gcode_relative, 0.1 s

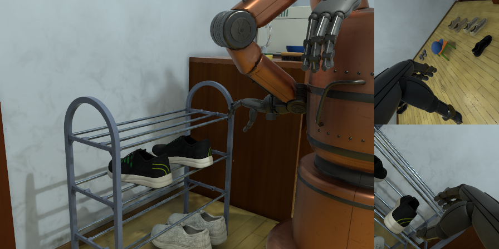R 62 -400 582, -1 -56 -83, 0 -83 56, 60, tips 12 3 105, 17 76 105, 3 76 105, -11 76 102. L 492 -24 806, 0 0 -100, -100 0 0, 81, tips 13 10 103, 18 -89 104, 3 -89 105, -11 -90 102. Camera 1040 142 832, -77 -59 -23, -61 79 2

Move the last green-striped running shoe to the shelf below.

M2
